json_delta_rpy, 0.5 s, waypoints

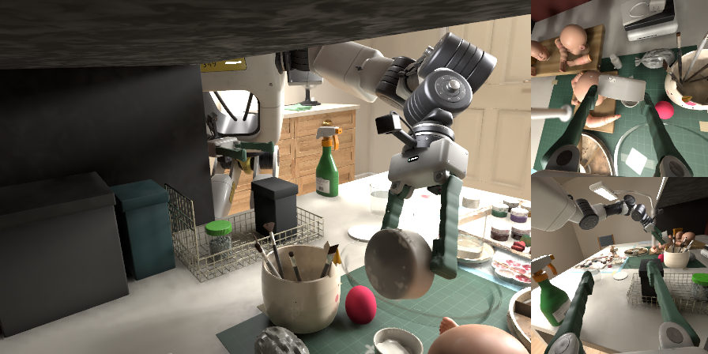R 329 166 181, 47 88 0, 88 -47 0, 106. L 846 484 141, 62 -21 -75, -69 -60 -41, 82. Camera 1275 394 377, -94 -21 -27, -20 98 -5

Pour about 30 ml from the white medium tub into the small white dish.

{"right": {"position": {"x": -1.1, "y": -1.2, "z": 1.1}, "rotation": {"roll": 0.1, "pitch": -0.1, "yaw": 0.0}}, "left": {"position": {"x": -1.9, "y": 0.7, "z": 77.1}, "rotation": {"roll": -0.6, "pitch": -2.4, "yaw": 0.8}, "grip": 0.56}}
